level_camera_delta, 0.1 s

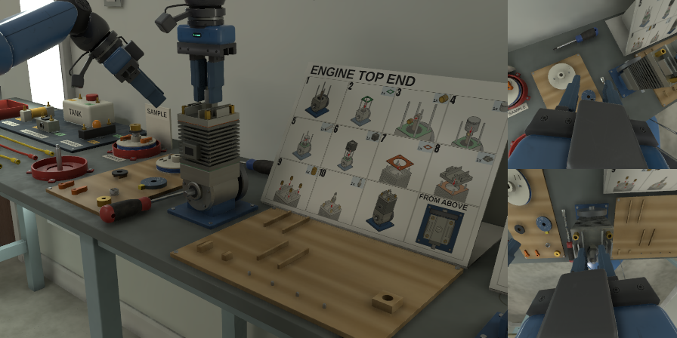R -83 195 1015, 0 100 1, 84 0 -55, 23. L -201 226 1156, 65 74 16, 23 0 -97, 45. Base. Camera 415, 0 31 95, 100 0 0

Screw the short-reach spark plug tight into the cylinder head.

R500500499500445500500
